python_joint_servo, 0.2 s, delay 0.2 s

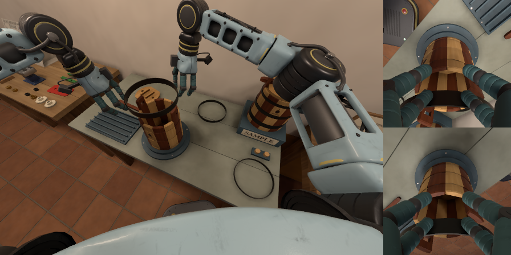R joints 96 19 -81 71 101 -95 -139, 534 -35 310, -5 19 -98, -98 -22 0, 35, tips 19 -26 131, 19 26 131, -19 26 131, -19 -26 131. L joints 109 54 -97 101 -72 86 60, 485 195 309, 4 -20 -98, 98 22 -1, 36, tips 19 26 131, 19 -26 131, -19 -26 131, -19 26 131. Torso joints 703. Base. Head -9 55. Camera 126 -10 632, 56 -9 -82, -15 -99 0
right.servo_j([1.675, 0.326, -1.417, 1.233, 1.756, -1.649, -2.422])
right.gripper.move(0.035)
right.move_thumb(0.019, -0.026, 0.131)
right.move_index(0.019, 0.026, 0.131)
right.move_middle(-0.019, 0.026, 0.131)
right.move_ring(-0.019, -0.026, 0.131)
left.servo_j([1.897, 0.938, -1.685, 1.760, -1.250, 1.503, 1.049])
left.gripper.move(0.036)
left.move_thumb(0.019, 0.026, 0.131)
left.move_index(0.019, -0.026, 0.131)
left.move_middle(-0.019, -0.026, 0.131)
left.move_ring(-0.019, 0.026, 0.131)
torso.move(0.703)
base.move(0.000, 0.000, 0.000)
head.move(-0.149, 0.960)

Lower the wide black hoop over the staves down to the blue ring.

right.servo_j([1.617, 0.341, -1.436, 1.255, 1.723, -1.594, -2.441])
right.gripper.move(0.036)
right.move_middle(-0.019, 0.025, 0.130)
right.move_ring(-0.019, -0.024, 0.131)
left.servo_j([1.845, 0.932, -1.719, 1.775, -1.292, 1.428, 1.053])
left.gripper.move(0.035)
left.move_middle(-0.019, -0.023, 0.130)
left.move_ring(-0.019, 0.025, 0.131)
